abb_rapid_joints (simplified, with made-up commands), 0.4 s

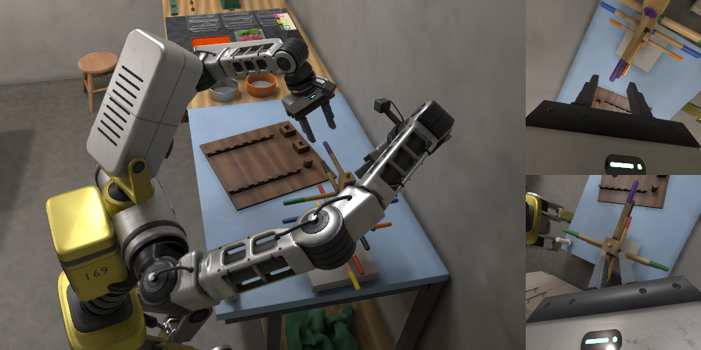R joints 121 27 -105 47 143 -106 -81, 513 -163 343, -18 48 -86, 94 34 0, 20. L joints 112 17 -77 75 97 -92 -26, 515 13 328, 31 -25 -92, -95 -7 -30, 51. Torso joints 300. Base. Camera -23 -724 1005, 34 66 -68, 89 -45 0
T_ROB_R: MoveAbsJ [120.7,26.7,-104.8,46.8,142.8,-105.6,-80.5], v10, fine, tool0;
T_ROB_R: g_MoveTo 20.4;
T_ROB_L: MoveAbsJ [111.7,17.4,-76.9,75.4,96.8,-91.8,-26.4], v10, fine, tool0;
T_ROB_L: g_MoveTo 51.2;
Set_torso [299.6];
Set_base [0.0,0.0,0.0];

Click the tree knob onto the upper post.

T_ROB_R: MoveAbsJ [120.5,33.9,-111.4,54.6,138.9,-94.6,-72.7], v200, fine, tool0;
T_ROB_L: MoveAbsJ [107.1,28.9,-80.0,83.2,94.9,-87.8,-14.1], v300, fine, tool0;
